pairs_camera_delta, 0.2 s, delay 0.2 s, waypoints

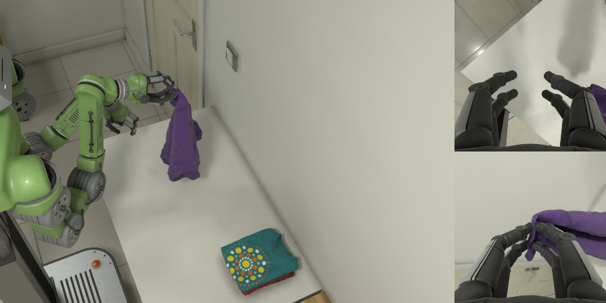R -172 -199 1536, 84 -11 53, -16 88 44, 0, tips 18 0 146, 18 11 148, -18 8 147, -18 -8 149. L -387 -90 1908, 19 51 84, 95 12 -28, 44, tips 18 30 146, 18 -30 147, -18 -30 147, -18 30 147. Base. Camera 1658, 5 -61 -79

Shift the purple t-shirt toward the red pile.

R: position x=+0 y=-1 z=+1 thumb thumb_x=+0 thumb_y=+29 thumb_z=-20 index index_x=+0 index_y=-45 index_z=-32 middle middle_x=+0 middle_y=-42 middle_z=-32 ring ring_x=+0 ring_y=+45 ring_z=-35 | L: rotation rx=+0.2 ry=+0.0 rz=-0.5 grip=+1 thumb thumb_x=+0 thumb_y=+1 thumb_z=+0 index index_x=+0 index_y=+0 index_z=+0 middle middle_x=+0 middle_y=+0 middle_z=+0 ring ring_x=+0 ring_y=+0 ring_z=+0 | base forward=+0 left=-1 turn_left=+0.0
